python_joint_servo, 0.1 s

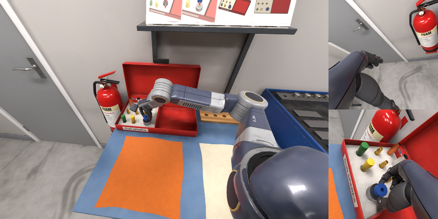R joints 43 84 -82 101 61 -72 45, 537 -126 917, 0 0 -100, 97 25 0, 12, tips 8 28 124, 20 66 125, 7 45 69, -10 41 62, -22 40 56. L joints 50 98 -32 82 68 -115 21, 495 321 1177, 0 0 -100, -100 0 0, 96, tips 15 12 123, 21 -106 124, 4 -106 125, -13 -107 122, -28 -104 102. Torso joints 489. Base. Head -24 42. Camera 110 -33 1357, 68 -30 -67, -41 -91 0
right.servo_j([0.755, 1.474, -1.431, 1.763, 1.056, -1.251, 0.779])
right.gripper.move(0.012)
right.move_thumb(0.008, 0.028, 0.124)
right.move_index(0.020, 0.066, 0.125)
right.move_middle(0.007, 0.045, 0.069)
right.move_ring(-0.010, 0.041, 0.062)
right.move_little(-0.022, 0.040, 0.056)
left.servo_j([0.880, 1.702, -0.563, 1.438, 1.193, -2.008, 0.363])
left.gripper.move(0.096)
left.move_thumb(0.015, 0.012, 0.123)
left.move_index(0.021, -0.106, 0.124)
left.move_middle(0.004, -0.106, 0.125)
left.move_ring(-0.013, -0.107, 0.122)
left.move_little(-0.028, -0.104, 0.102)
torso.move(0.489)
base.move(0.000, 0.000, 0.000)
head.move(-0.418, 0.734)

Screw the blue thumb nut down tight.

right.servo_j([0.754, 1.476, -1.430, 1.765, 1.057, -1.253, 0.781])
right.gripper.move(0.000)
right.move_thumb(0.017, 0.038, 0.121)
right.move_index(0.017, 0.056, 0.122)
right.move_middle(0.007, 0.045, 0.068)
right.move_little(-0.021, 0.040, 0.055)
left.servo_j([0.880, 1.702, -0.563, 1.439, 1.193, -2.009, 0.363])
